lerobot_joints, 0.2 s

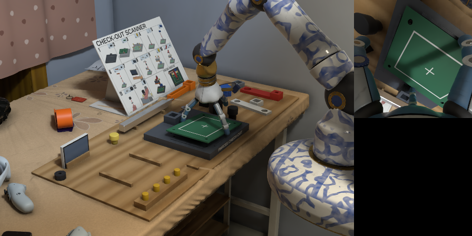R joints 14 45 -2 95 -17 39 -90, 540 -189 57, -1 -22 -98, 4 98 -22, 142, tips 0 -95 139, 85 48 137, -85 48 137. Torso joints 503. Base. Camera -242 1282 829, 48 -77 -42, -85 -53 -1
{"j1.pos": 14.0, "j2.pos": 45.0, "j3.pos": -2.2, "j4.pos": 94.8, "j5.pos": -17.2, "j6.pos": 38.6, "j7.pos": -89.8, "grip.pos": 100, "thumb_x.pos": 0.0, "thumb_y.pos": -94.7, "thumb_z.pos": 138.6, "index_x.pos": 85.1, "index_y.pos": 47.9, "index_z.pos": 137.0, "middle_x.pos": -85.0, "middle_y.pos": 47.6, "middle_z.pos": 137.2, "t1.pos": 503.2, "forward.pos": 0.0, "left.pos": 0.0, "turn_left.pos": 0.0}

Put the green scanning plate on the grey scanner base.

{"j1.pos": 12.4, "j2.pos": 45.5, "j3.pos": -3.5, "j4.pos": 95.3, "j5.pos": -18.5, "j6.pos": 37.4, "j7.pos": -88.4, "grip.pos": 100, "thumb_x.pos": 0.0, "thumb_y.pos": -94.6, "thumb_z.pos": 138.6, "index_x.pos": 61.1, "index_y.pos": 43.9, "index_z.pos": 147.0, "middle_x.pos": -61.1, "middle_y.pos": 43.7, "middle_z.pos": 146.1, "t1.pos": 503.3, "forward.pos": 0.0, "left.pos": 0.0, "turn_left.pos": 0.0}
